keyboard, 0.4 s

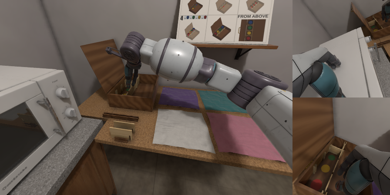R -94 280 609, -21 98 5, 19 -1 98, 16, tips 21 39 153, 30 76 155, 5 76 154. L -487 114 153, 0 100 0, 20 0 -98, 119, tips 21 14 152, 30 -130 154, 6 -130 154. Base. Head -12 31. Camera 1327, 0 52 85, 100 0 0

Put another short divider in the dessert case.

R> d6 s75 x1
